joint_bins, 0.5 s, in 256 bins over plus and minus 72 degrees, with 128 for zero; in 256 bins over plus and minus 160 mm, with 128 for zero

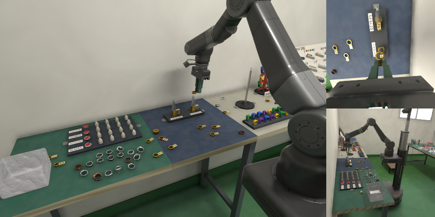R joints -9 53 62 5 65 91, 679 56 939, -1 9 -100, 99 11 0, 13. Torso joints 485. Base. Camera -235 500 1358, 86 -23 -47, -27 -96 -3

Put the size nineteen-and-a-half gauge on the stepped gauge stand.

128 129 127 128 128 128 0 128 128 128 128
